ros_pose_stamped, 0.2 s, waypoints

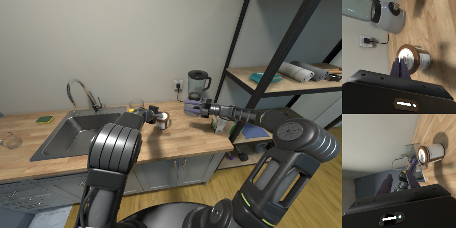R 605 -187 269, 48 87 -9, -4 -7 -100, 45. L 688 -26 151, 70 -43 -57, -49 30 -82, 4. Camera 56 -14 698, 74 -11 -66, -14 -99 0
right_pose: {position: {x: 0.6050, y: -0.1871, z: 0.2686}, orientation: {x: -0.713, y: 0.185, z: -0.168, w: 0.655}}
right_gripper: {position: 0.0446}
left_pose: {position: {x: 0.6882, y: -0.0256, z: 0.1514}, orientation: {x: -0.434, y: 0.774, z: -0.404, w: 0.223}}
left_gripper: {position: 0.0039}

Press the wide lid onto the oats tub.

right_pose: {position: {x: 0.6050, y: -0.1871, z: 0.2683}, orientation: {x: -0.713, y: 0.185, z: -0.168, w: 0.655}}
left_pose: {position: {x: 0.6652, y: -0.0111, z: 0.1675}, orientation: {x: -0.434, y: 0.774, z: -0.404, w: 0.223}}
left_gripper: {position: 0.0389}
